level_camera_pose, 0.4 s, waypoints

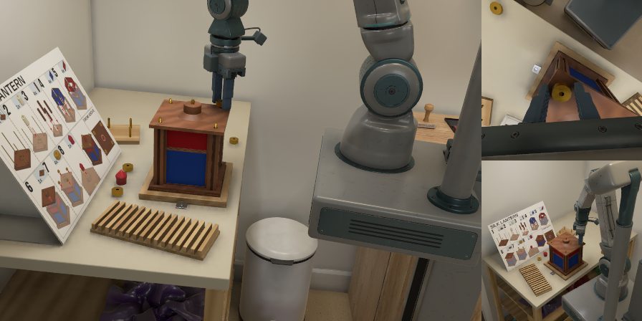R -11 426 1170, 0 100 0, 53 0 -85, 34. Base. Camera 619, 4 44 90, 100 -8 0
R497606543500600500553500415034 B500500500

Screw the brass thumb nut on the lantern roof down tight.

R497606543500600500600500497034
